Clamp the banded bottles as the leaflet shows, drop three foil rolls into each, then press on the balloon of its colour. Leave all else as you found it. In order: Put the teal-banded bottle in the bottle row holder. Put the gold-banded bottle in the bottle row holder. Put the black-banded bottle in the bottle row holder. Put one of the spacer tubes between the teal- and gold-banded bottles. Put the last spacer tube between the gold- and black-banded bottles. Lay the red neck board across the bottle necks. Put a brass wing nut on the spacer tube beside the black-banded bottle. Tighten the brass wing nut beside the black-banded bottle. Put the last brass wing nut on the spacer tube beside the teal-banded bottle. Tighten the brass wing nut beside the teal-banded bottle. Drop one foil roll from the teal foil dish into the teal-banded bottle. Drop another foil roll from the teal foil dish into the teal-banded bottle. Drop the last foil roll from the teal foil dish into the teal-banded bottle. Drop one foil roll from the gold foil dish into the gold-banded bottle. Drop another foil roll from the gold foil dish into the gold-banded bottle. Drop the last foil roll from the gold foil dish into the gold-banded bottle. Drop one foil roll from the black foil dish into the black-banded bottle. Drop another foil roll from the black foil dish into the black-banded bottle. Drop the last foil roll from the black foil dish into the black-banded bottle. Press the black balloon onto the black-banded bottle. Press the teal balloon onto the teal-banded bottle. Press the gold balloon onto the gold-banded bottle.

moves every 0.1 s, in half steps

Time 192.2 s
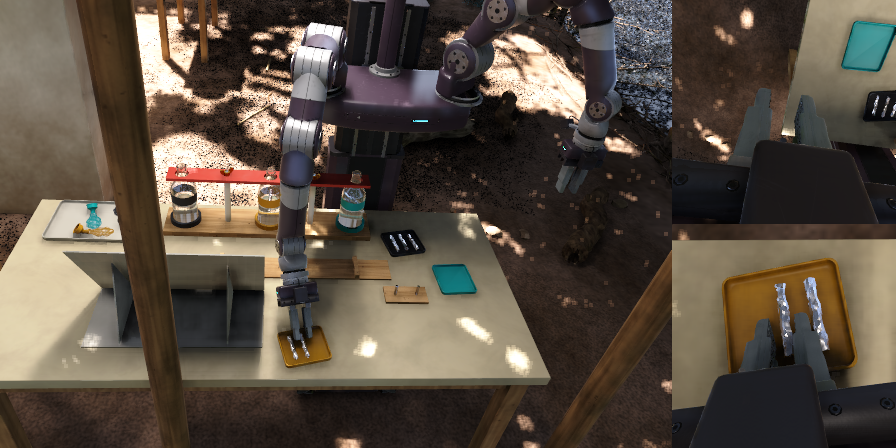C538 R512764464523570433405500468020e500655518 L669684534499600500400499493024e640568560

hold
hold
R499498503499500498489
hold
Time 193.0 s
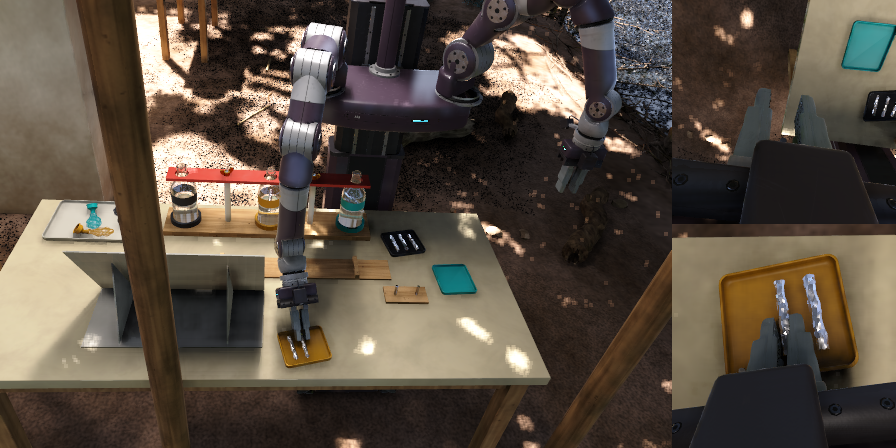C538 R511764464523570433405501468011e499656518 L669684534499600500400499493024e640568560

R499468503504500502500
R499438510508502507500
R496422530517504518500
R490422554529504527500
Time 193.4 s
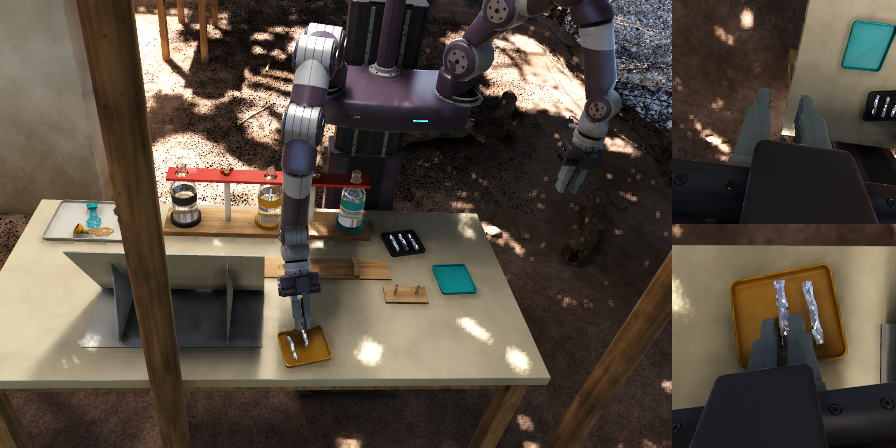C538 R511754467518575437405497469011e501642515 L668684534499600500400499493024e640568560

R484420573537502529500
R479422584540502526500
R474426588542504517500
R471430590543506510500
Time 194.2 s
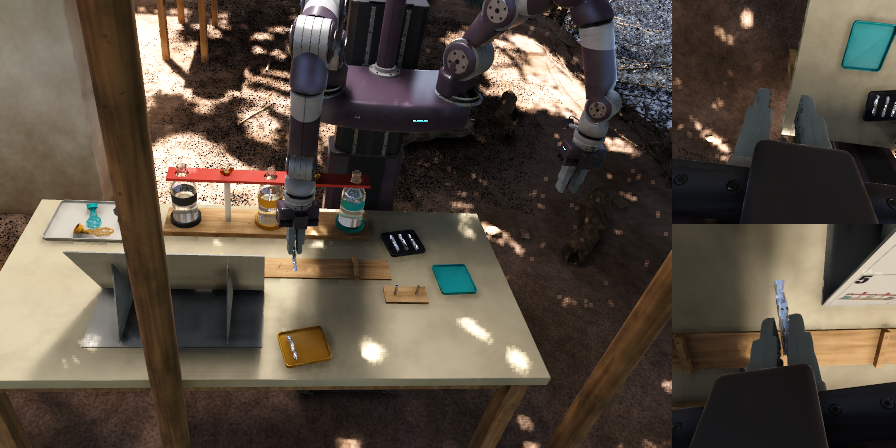C538 R500723503499599488403496475011e501597521 L669684534499600500400499493024e640568560

R462440602543522494500
R460444603543526491500
R463448604542532490500
R464450606541536491500
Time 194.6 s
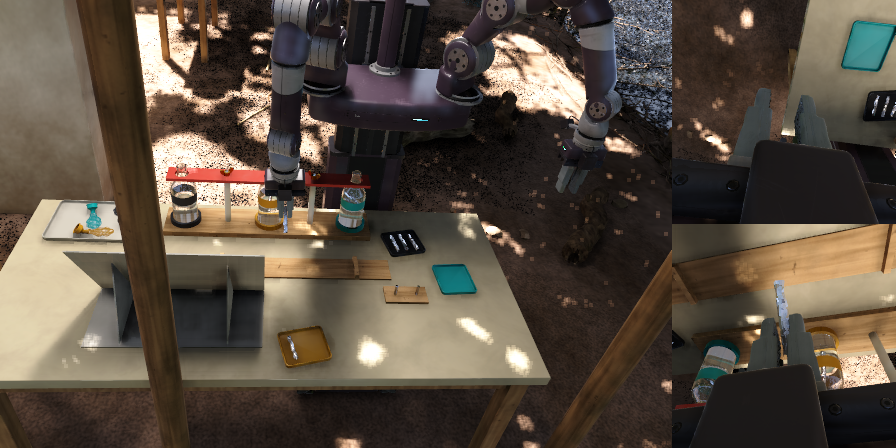C538 R492711524505598517400507494011e492586525 L669684534499600500400499493024e640568560

R465456608540540489500
R466460609541542488500
R464464610542540492500
R464470610544538496500
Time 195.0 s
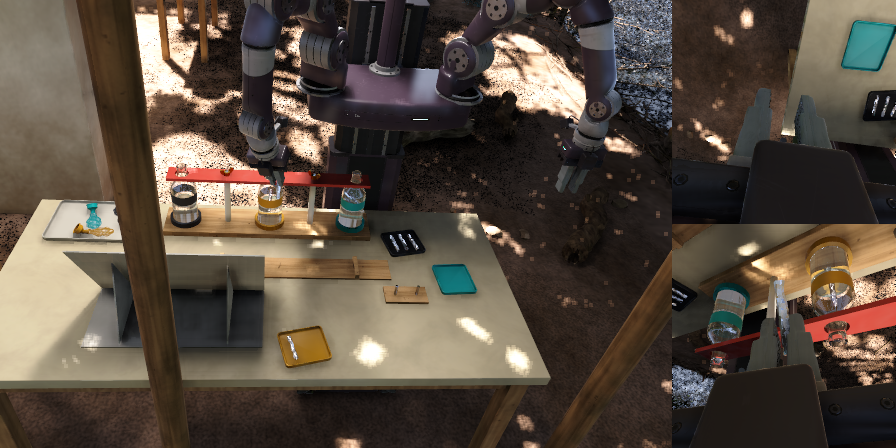C538 R484703546521589540404512526011e477583532 L668684534499600500400499493024e640568560

R468478613545536498500
R469484612542534497500
R475492602536532498500
R483498583529526498500
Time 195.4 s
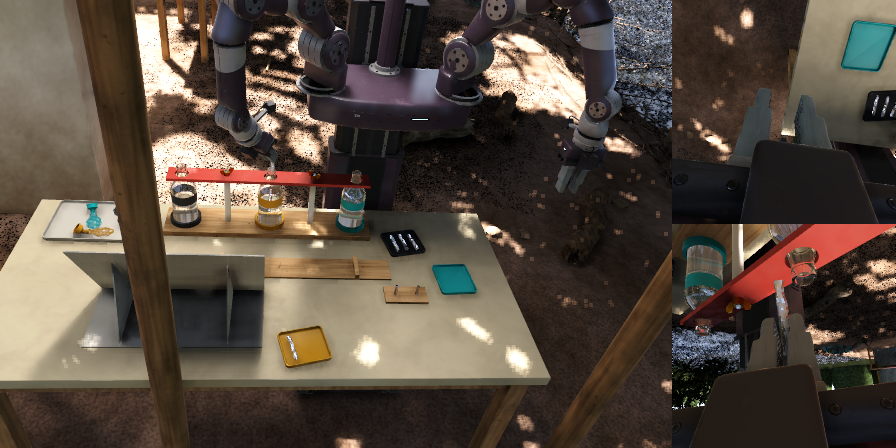C538 R478700569536575555414504552011e462587541 L668684534499600500400499493024e640568560

R491500549516514500500
R498500520507504500500
hold
hold
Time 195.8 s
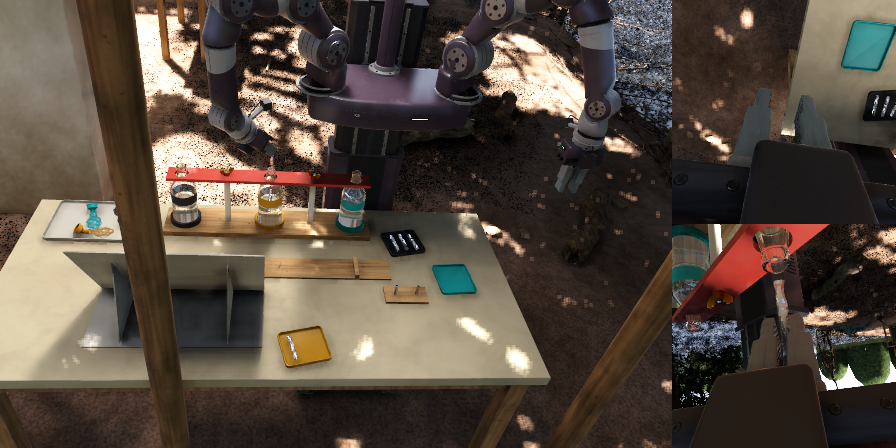C538 R477700575541571558418500557011e457590544 L668684534499600500400499493024e640568560

hold
hold
R499516503
R499532503
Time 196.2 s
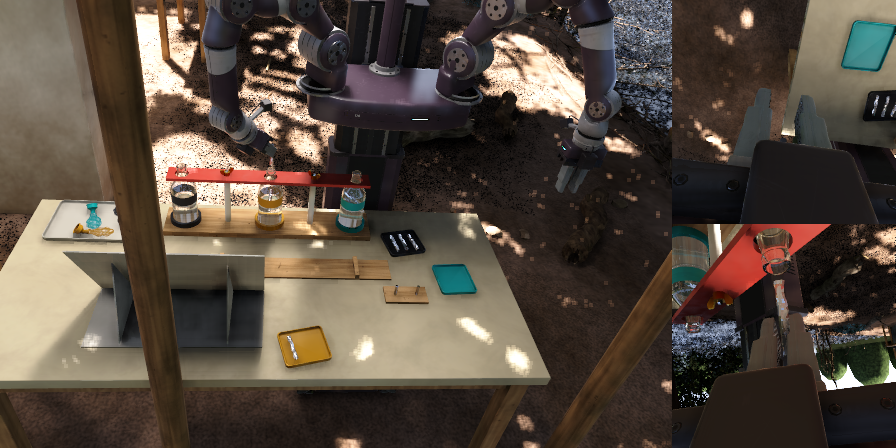C538 R477701575540571558418500557011e457591544 L668684534499600500400499493024e640568560

R499540503
R499538503
R499524503
hold
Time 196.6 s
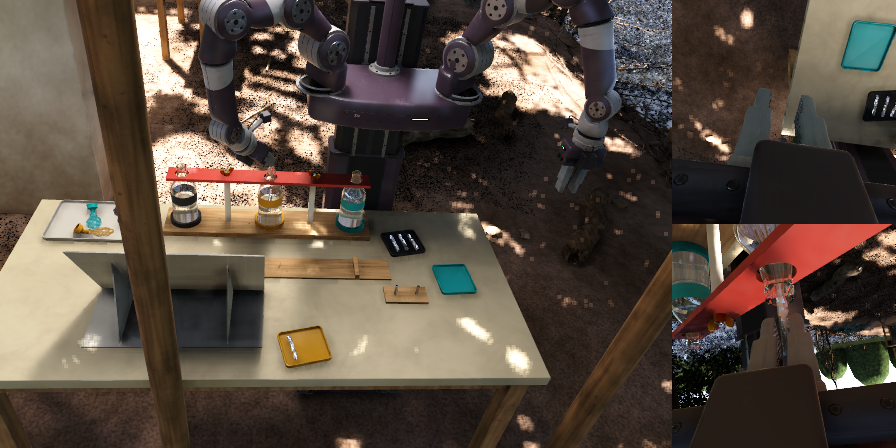C538 R477709575540570559418500557011e455599542 L668684534499600500400499493024e640568560

hold
hold
hold
R501498502500500500513
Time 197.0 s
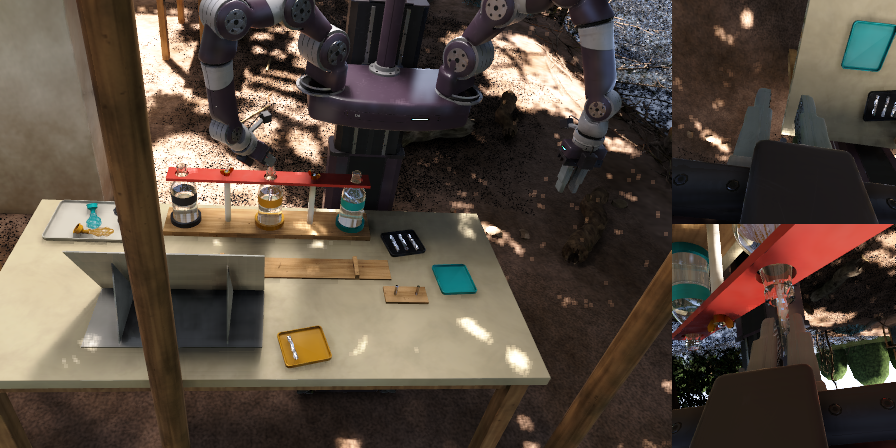C538 R477709575540571558418500557011e455599542 L668684534499600500400499493024e640568560

hold
hold
hold
hold
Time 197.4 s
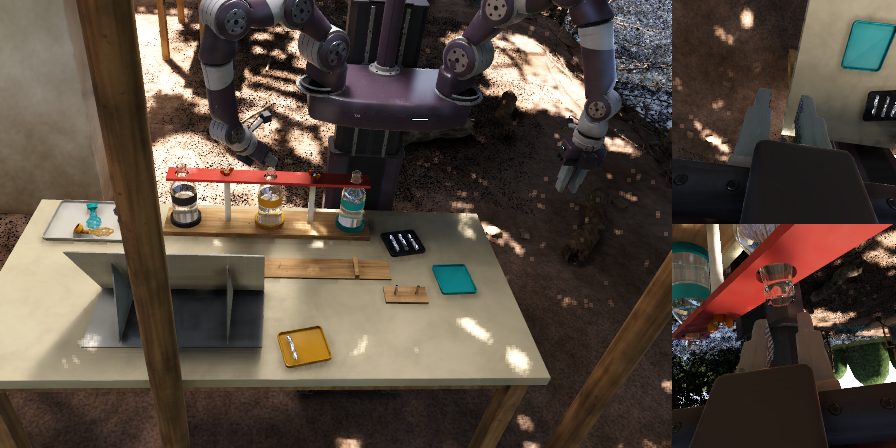C538 R477709575540571558418500557024e455598542 L668684534499600500400499493024e640568560

hold
R500476496500502500500
R502454483501504502500
R505454456501500502500
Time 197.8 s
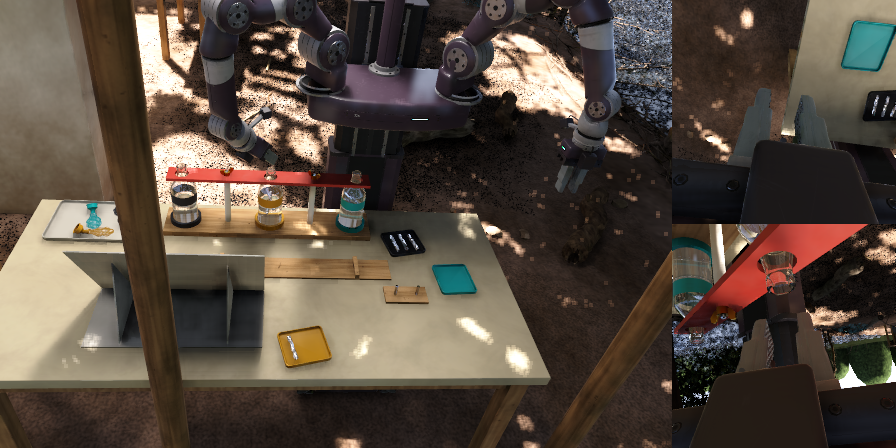C538 R477704573540571558419499558024e457594542 L668684534500600500400500493024e640568560

R507468432
R508480417499498498500
R508488422
R506494450
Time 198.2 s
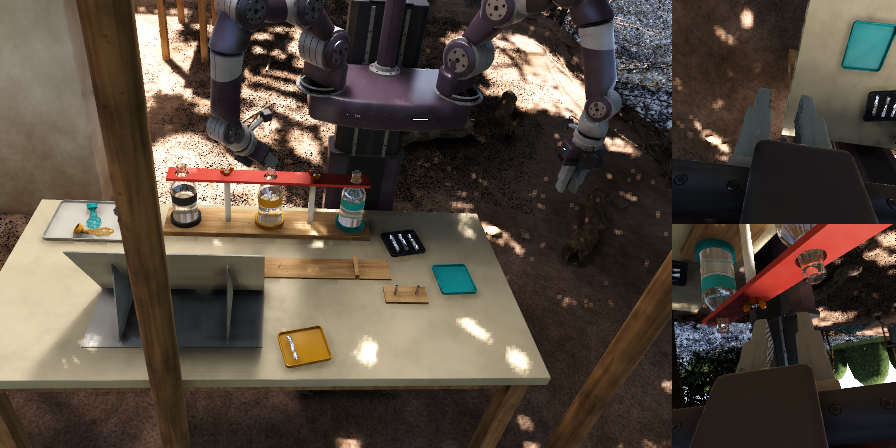C538 R478699557539571559418498557024e465590534 L668684534499600500400499493024e640568560

hold
hold
R499498503
R500500500
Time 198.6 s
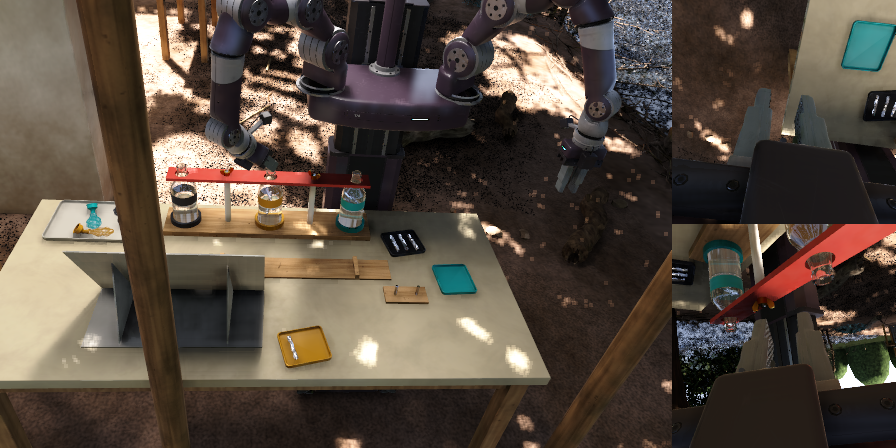C538 R479699555540571559418499557024e466590533 L668684534499600500400499493024e640568560

R500508500e499510498 L500508500e500508500
R500522500e498522501 L500522500e500522500
R499536503e498536501 L499536503e500536500
R499546503e497548499 L499546503e503544498
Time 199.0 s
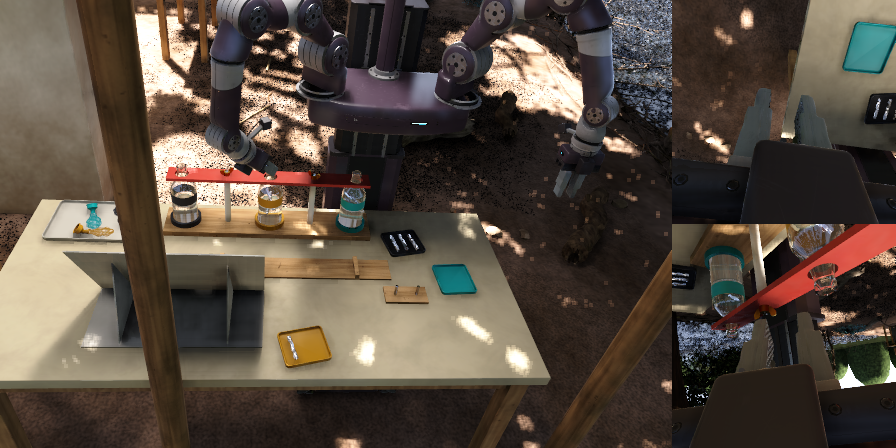C538 R479703555540571558418499557024e465595533 L668688534499600500400499493024e640573560

R501550502e496550498 L499550503e504548495
R501544502e499546498 L499544503e502544499
R501542502e500542500 L501542502e500542500
R499540503e498540501 L501538502e498542501
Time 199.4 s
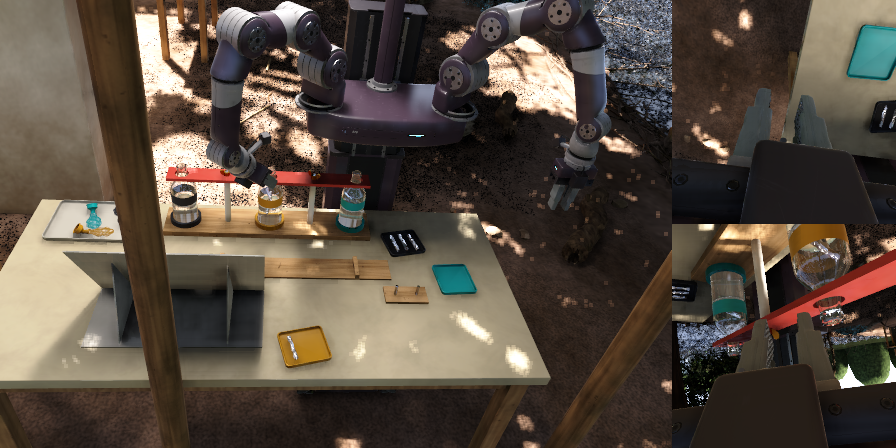C538 R479714555540571558418499557024e465605533 L668699534499600500400499493024e640582559

R499540503e498542501 L499538503e498542501
R499540503e501542502 L499540503e498542501
R501540502e501542502 L501542502e500542500
R501534502e502536503 L501534502e497538502
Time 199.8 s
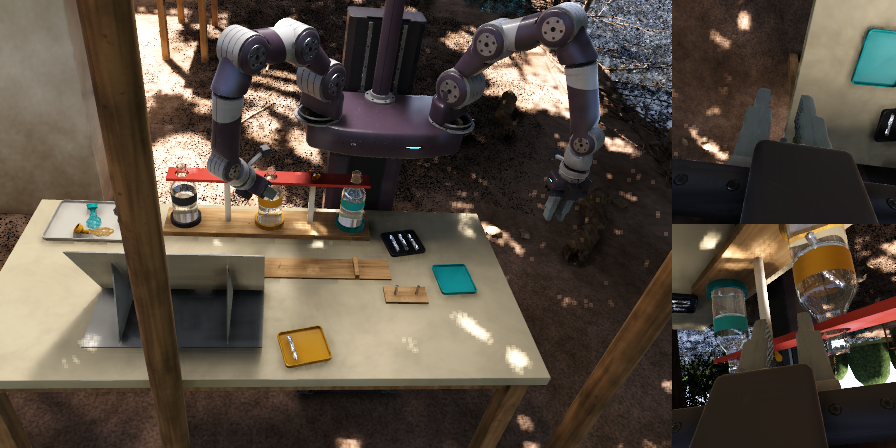C538 R479723555540571558418499557024e465614533 L668708534499600500400499493024e640591560

R499522503e502524503 L499520503e494526506
L499506503
R499500503
hold
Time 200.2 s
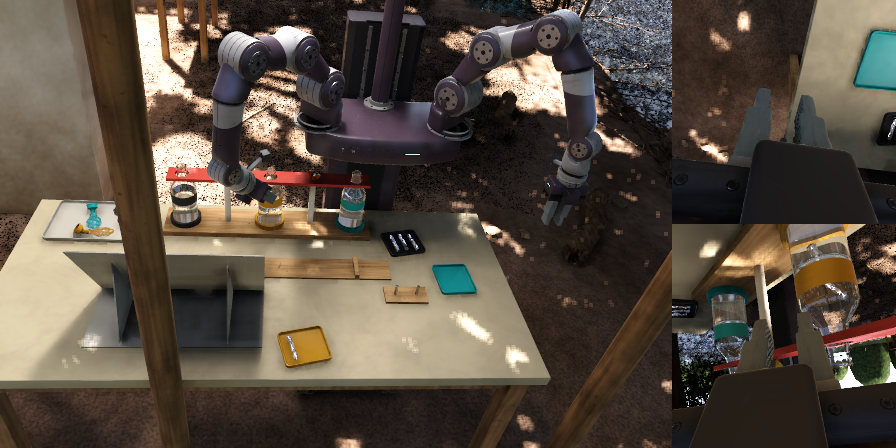C538 R479725555540571558418499557024e465617533 L668710534500600500400500493024e639595560

hold
hold
R508506482492486502506
R518512460481472504500
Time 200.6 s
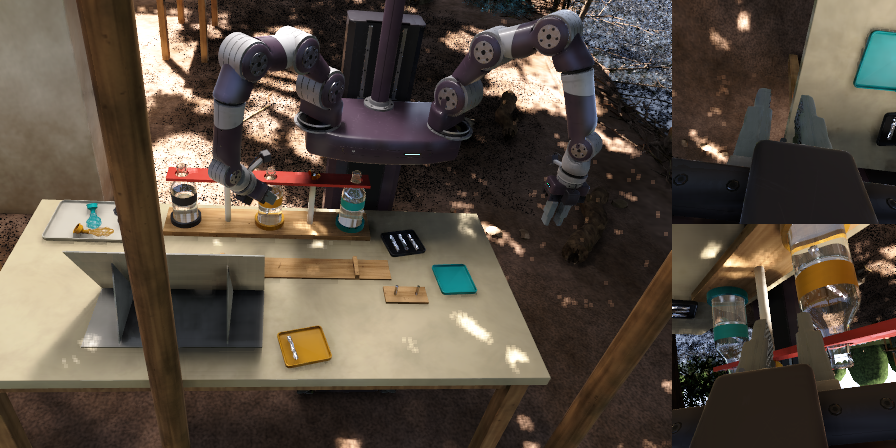C538 R479726554537572558416500554024e467617532 L668710534500600500400500493024e640595560

R529518437475462505500
R535520425475454505500
R541522414475452505500
R543524411473456501500
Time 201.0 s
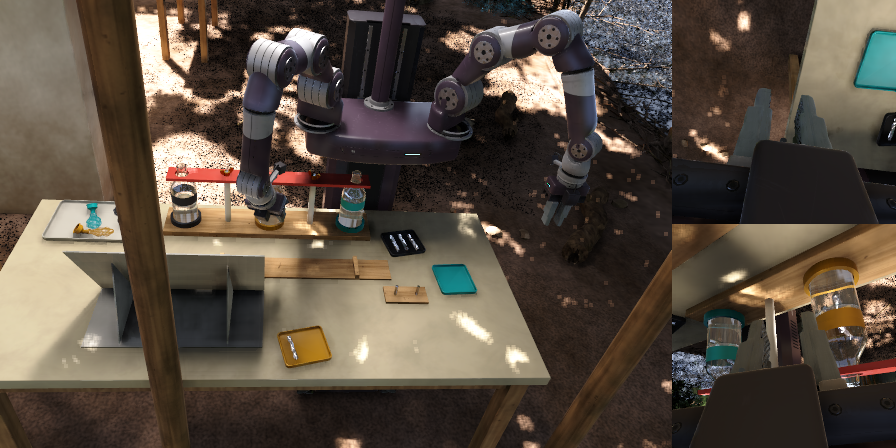C538 R486730538516583554403503524030e484616524 L668710534500600500400500493024e640595560

R544524408474460499500
R544522408476464498500
R545522405476466498500
R545522405476470498500
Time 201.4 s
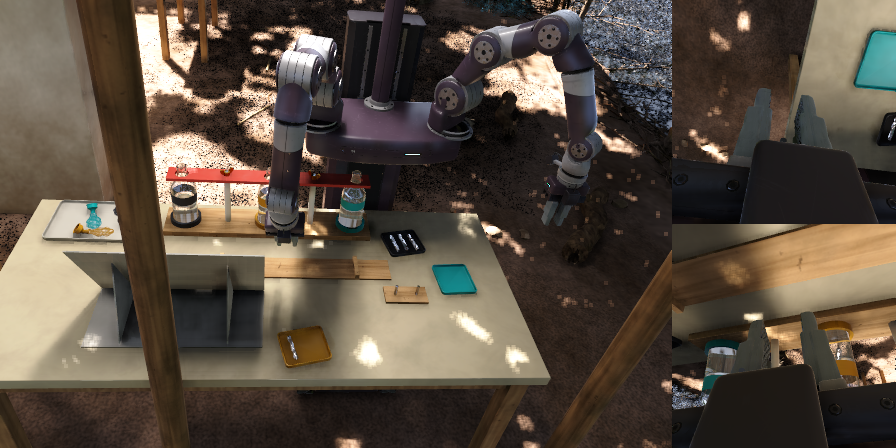C538 R496735518503591542400505495030e498618518 L668710534500600500400500493024e640595560

R543520402476474498500
R540520401477476497500
R536520399476480495500
R530520395476482495500
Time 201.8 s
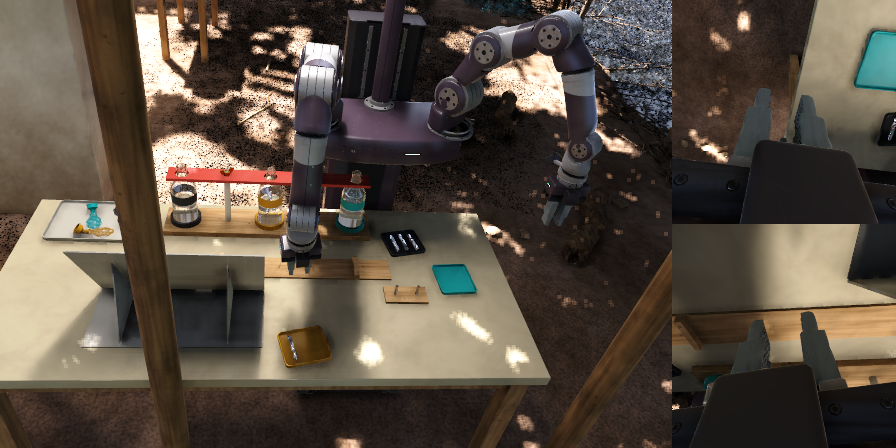C538 R505740497498596527403505477030e506623514 L669710534499600500400499493024e640595560

R520520394477486497500
R513518394477488497500
R503518392476492495500
R492518394477494497500
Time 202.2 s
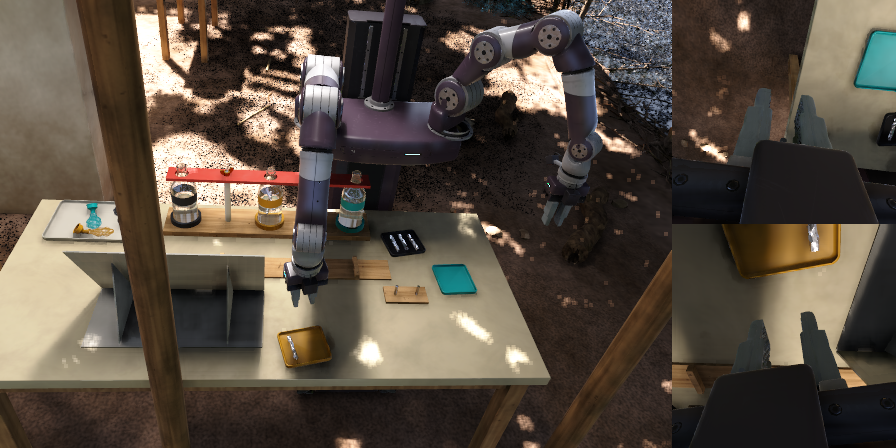C538 R508744474499599512406503467030e508632510 L669710534499600500400499493024e640595560

R487518404478496499500
R485514421483498498500
R489508453487498498500
R495500482
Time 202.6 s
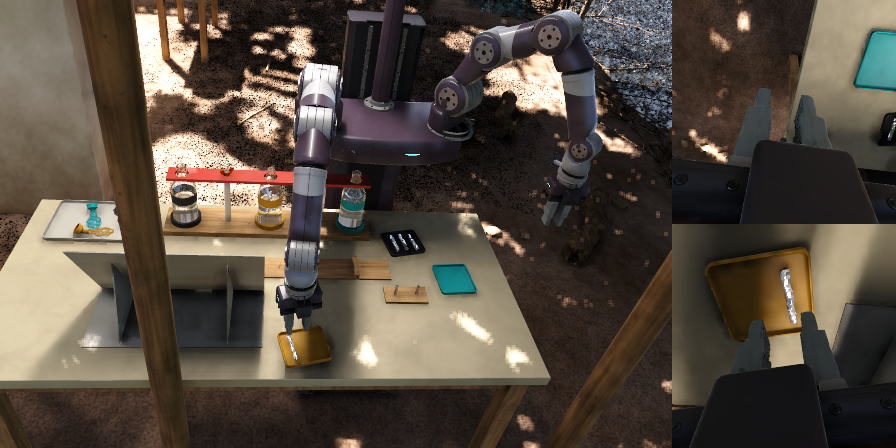C538 R506747457500600501406500465030e507642507 L668710534499600500400499493024e640595560

hold
R497498502
hold
hold
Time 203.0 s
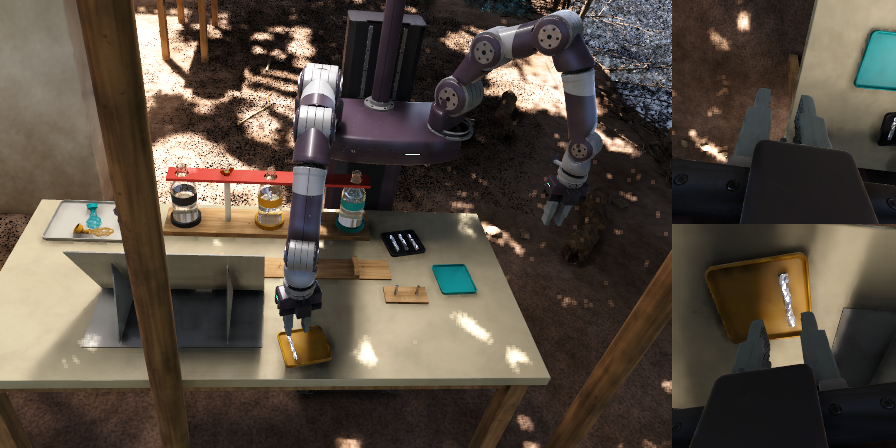C538 R506747457500600500407500465030e507641507 L669710534499600500400499493024e640595560

hold
R498500501
hold
hold
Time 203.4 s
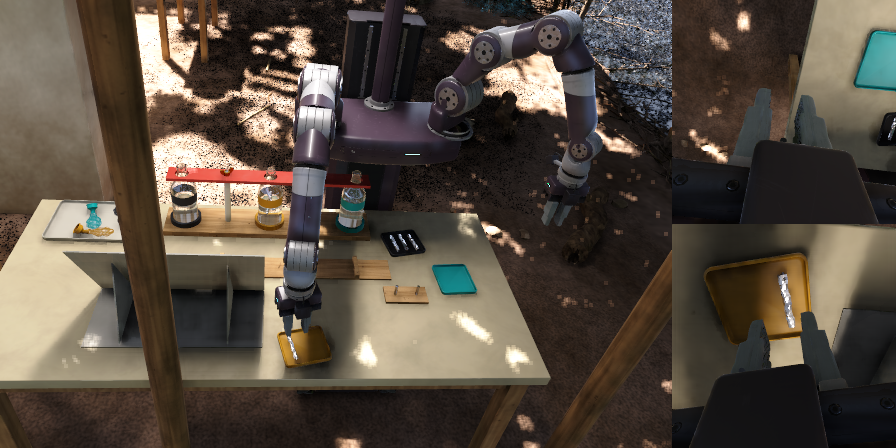C538 R506748457500600500406500465030e507642507 L669710534499600500400499493024e640595560

hold
R498528497501500502490
R499558489
R502574487
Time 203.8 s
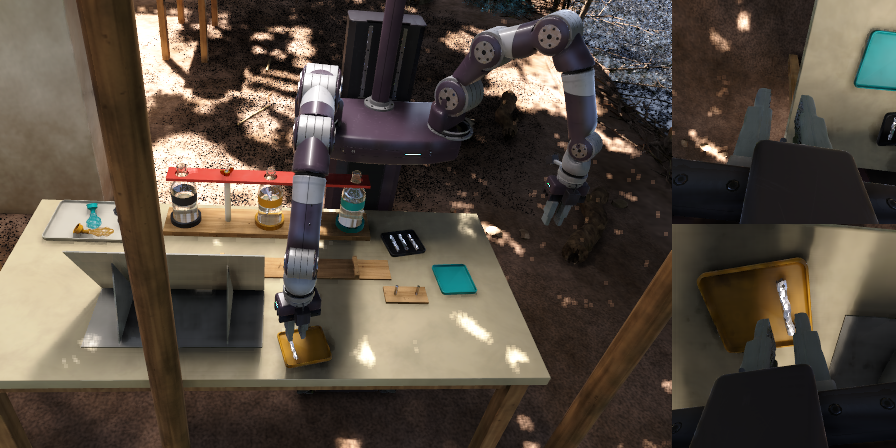C538 R506754456499600501406499465020e507649506 L669710534499600500400499493024e640595560

R503570489
R501556495
R500538500
R501520502
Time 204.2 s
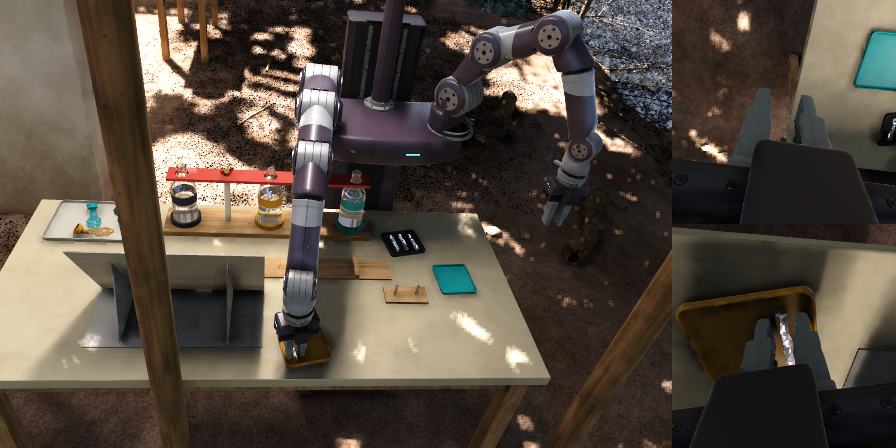C538 R506766454499600501406499465020e507663507 L668710534499600500400499493024e640595560

hold
hold
R498498501
hold
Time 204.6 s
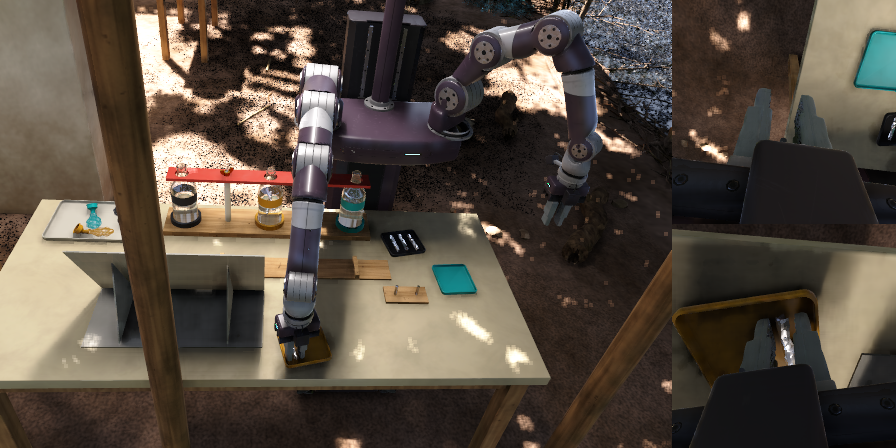C538 R506767454499600500406499465020e507664507 L669710534499600500400499493024e640595560

hold
R499496503
hold
hold
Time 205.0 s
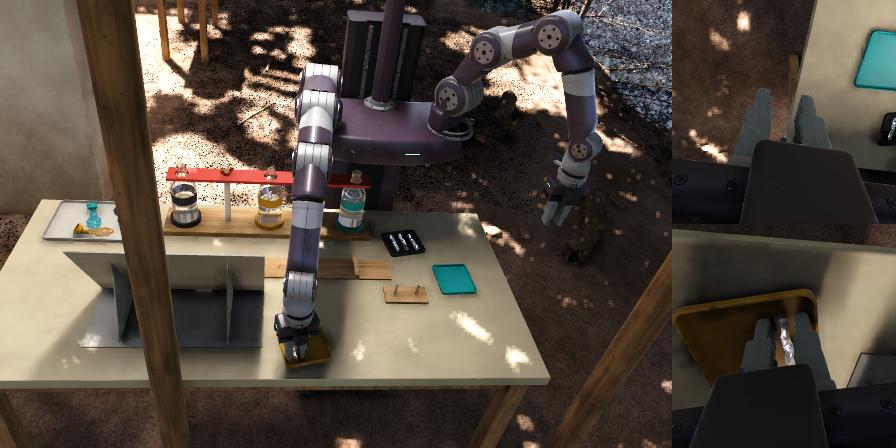C538 R506767454499600500406499465020e507664507 L669710534499600500400499493024e640595560

hold
R499498503500500500489
hold
hold
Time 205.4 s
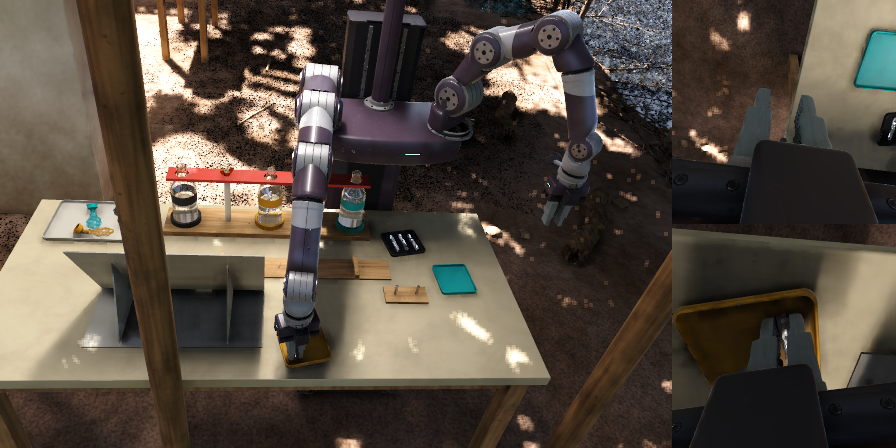C538 R506767454499600500406499465011e507664507 L669710534499600500400499493024e640595560

hold
hold
hold
R500468500
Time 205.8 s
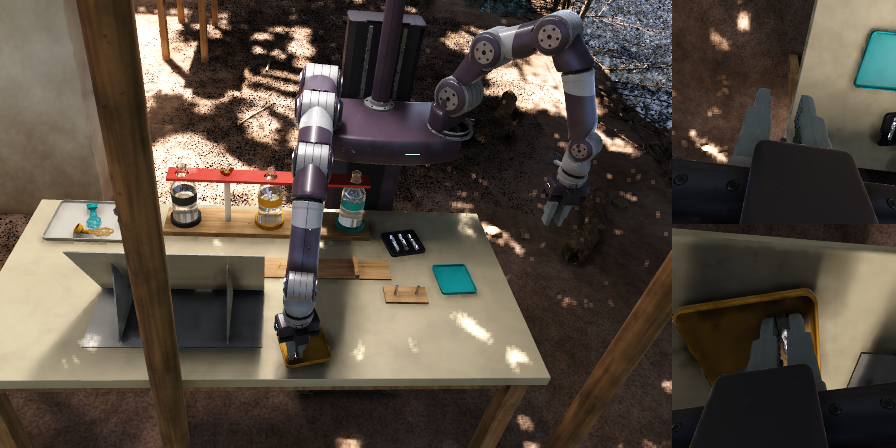C538 R506767454499600500406499465011e507664507 L669710534499600500400499493024e640595560

R502438503
R513420515
R528414528
R539412540
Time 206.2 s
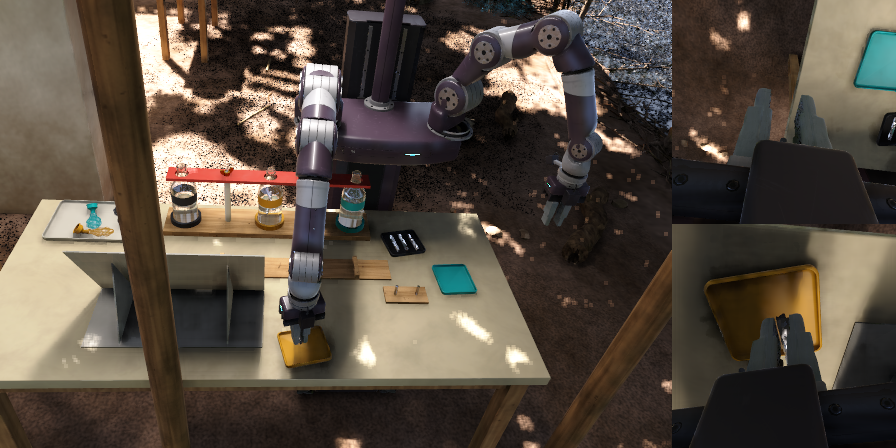C538 R509752457499600500406499465011e509645507 L668710534499600500400499493024e640595560

R543416547
R546420552502500499500
R548424556
R551426556
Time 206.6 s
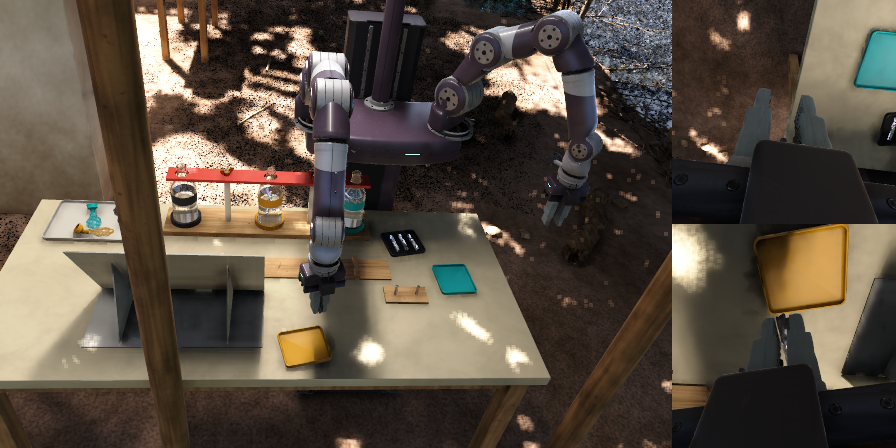C538 R519735467499600499407499465011e515625513 L669710534499600500400499493024e640595560

R552428558
R551430561
R552430563
R553434564
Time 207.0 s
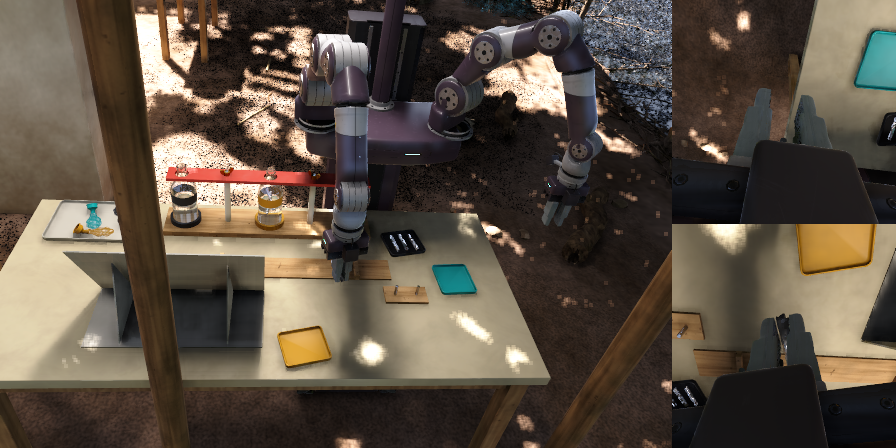C538 R530720479499600499407499465011e521609523 L669710534499600500400499493024e640595560

R554434562
R554434562
R552434563
R546440557
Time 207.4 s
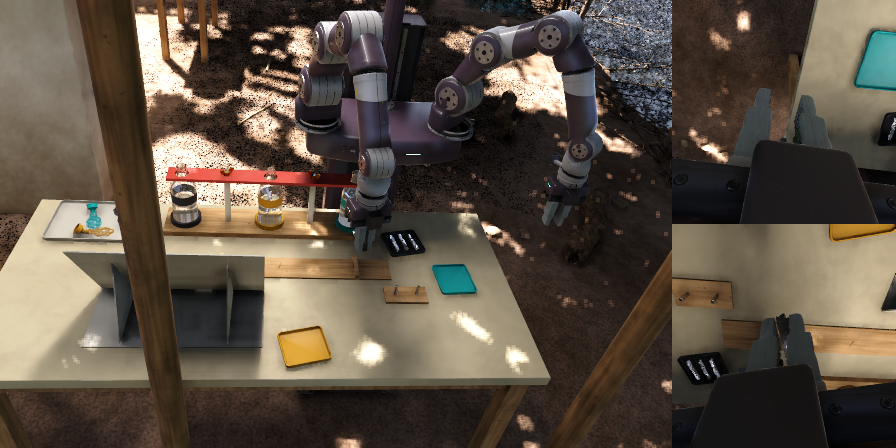C538 R542707491499600499406499465011e526597535 L669710534499600500400499493024e640595560

R538448547
R521470529
R507488512
hold
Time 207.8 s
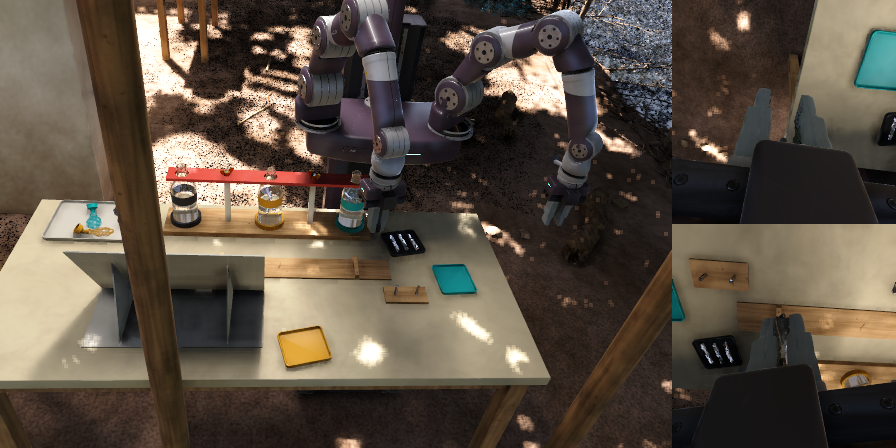C538 R547700498499600499406499465011e528592542 L669710534499600500400499493024e640595560

hold
hold
B496497500
B490493500
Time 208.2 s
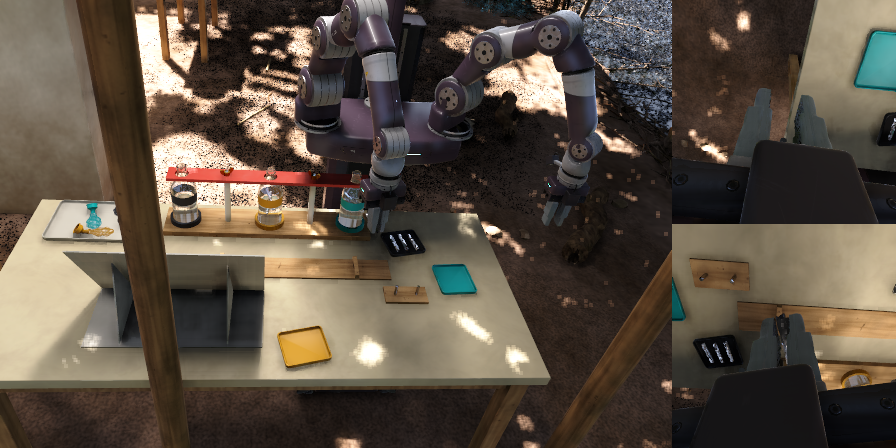C538 R547700498499600500406499465011e527592542 L668711534499600500400499493024e639595561

B482487500
B475482500
B468477500
B462473500
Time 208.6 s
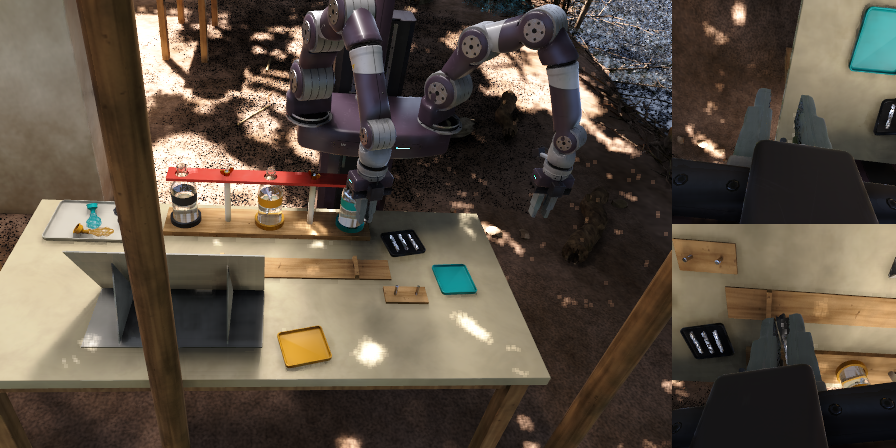C538 R539700507499600500406499465011e519591552 L660710544499600500400499493024e631594570

B456469501
B451465501
B447463500
B445461500
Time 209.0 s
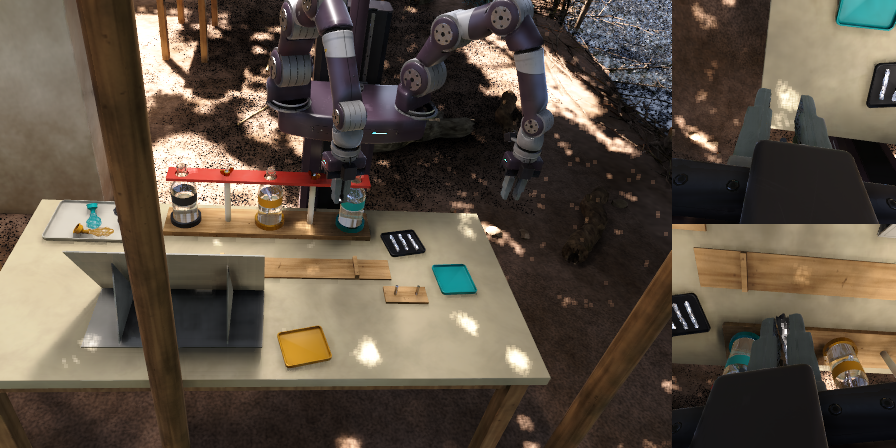C538 R523700526499600500407499464011e503592570 L644710563499600500400499492024e615594589

B443459500
B442458501
B442459501
B444460500
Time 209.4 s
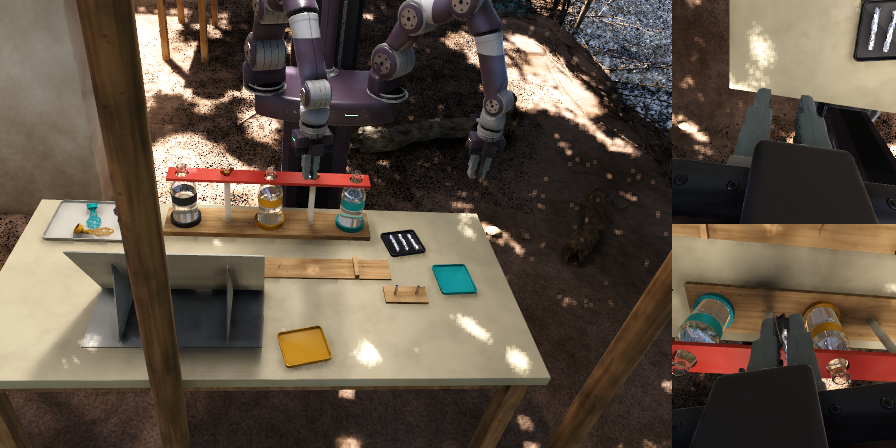C538 R503700549499600500407499464011e483592593 L624710586499600500400499492024e595595612

B446462500
B448463500
B452466500
B457470500
